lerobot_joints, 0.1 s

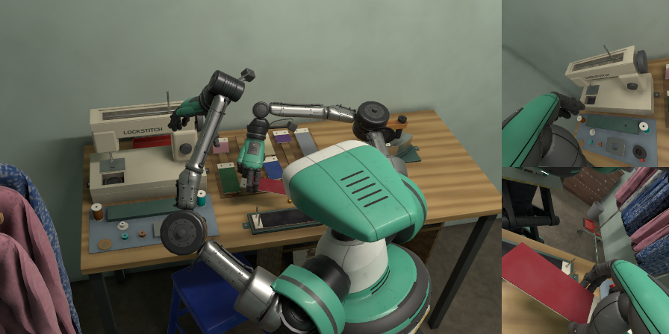R joints 123 53 -100 94 136 -83 -82, 503 -160 878, 2 3 -100, -48 88 2, 51, tips 15 14 125, 23 79 125, 7 79 125, -11 43 56, -22 42 51. L joints 129 15 -56 79 67 -115 54, 550 26 1155, 0 0 -100, -100 0 0, 96, tips 15 12 123, 21 -106 124, 4 -106 125, -13 -107 122, -28 -104 102. Torso joints 114. Base. Camera -183 771 1986, 45 -59 -67, -78 -63 4
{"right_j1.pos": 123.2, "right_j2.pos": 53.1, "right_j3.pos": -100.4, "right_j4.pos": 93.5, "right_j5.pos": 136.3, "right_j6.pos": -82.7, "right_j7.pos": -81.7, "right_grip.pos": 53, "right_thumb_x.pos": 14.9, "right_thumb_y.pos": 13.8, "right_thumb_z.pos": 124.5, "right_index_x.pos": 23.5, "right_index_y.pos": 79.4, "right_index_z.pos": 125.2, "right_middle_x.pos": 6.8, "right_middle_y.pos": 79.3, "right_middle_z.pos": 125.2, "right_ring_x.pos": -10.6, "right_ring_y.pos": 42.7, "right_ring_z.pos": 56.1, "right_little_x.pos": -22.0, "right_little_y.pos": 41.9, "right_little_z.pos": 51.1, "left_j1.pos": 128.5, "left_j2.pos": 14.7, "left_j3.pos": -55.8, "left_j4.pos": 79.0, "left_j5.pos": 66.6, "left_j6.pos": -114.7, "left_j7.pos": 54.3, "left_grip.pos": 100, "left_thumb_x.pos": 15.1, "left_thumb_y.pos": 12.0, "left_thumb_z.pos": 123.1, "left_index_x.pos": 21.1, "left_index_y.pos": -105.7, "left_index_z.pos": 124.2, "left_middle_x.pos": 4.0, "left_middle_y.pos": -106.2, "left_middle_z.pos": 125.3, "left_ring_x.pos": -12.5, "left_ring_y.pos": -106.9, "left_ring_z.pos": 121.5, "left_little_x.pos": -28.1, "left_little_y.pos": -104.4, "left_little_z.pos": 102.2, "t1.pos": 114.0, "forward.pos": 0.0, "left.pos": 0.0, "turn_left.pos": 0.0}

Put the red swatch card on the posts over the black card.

{"right_j1.pos": 122.7, "right_j2.pos": 49.7, "right_j3.pos": -99.4, "right_j4.pos": 99.1, "right_j5.pos": 137.9, "right_j6.pos": -84.4, "right_j7.pos": -85.4, "right_grip.pos": 37, "right_thumb_x.pos": 16.3, "right_thumb_y.pos": 35.6, "right_thumb_z.pos": 120.9, "right_index_x.pos": 22.5, "right_index_y.pos": 68.3, "right_index_z.pos": 123.6, "right_middle_x.pos": 6.4, "right_middle_y.pos": 68.3, "right_middle_z.pos": 122.9, "right_ring_x.pos": -10.8, "right_ring_y.pos": 42.9, "right_ring_z.pos": 55.8, "right_little_x.pos": -21.3, "right_little_y.pos": 41.2, "right_little_z.pos": 50.8, "left_j1.pos": 128.6, "left_j2.pos": 14.6, "left_j3.pos": -55.7, "left_j4.pos": 79.0, "left_j5.pos": 66.6, "left_j6.pos": -114.7, "left_j7.pos": 54.3, "left_grip.pos": 100, "left_thumb_x.pos": 15.1, "left_thumb_y.pos": 12.0, "left_thumb_z.pos": 123.1, "left_index_x.pos": 21.1, "left_index_y.pos": -105.7, "left_index_z.pos": 124.2, "left_middle_x.pos": 4.0, "left_middle_y.pos": -106.2, "left_middle_z.pos": 125.3, "left_ring_x.pos": -12.5, "left_ring_y.pos": -106.9, "left_ring_z.pos": 121.5, "left_little_x.pos": -28.1, "left_little_y.pos": -104.4, "left_little_z.pos": 102.2, "t1.pos": 114.1, "forward.pos": 0.0, "left.pos": 0.0, "turn_left.pos": 0.0}
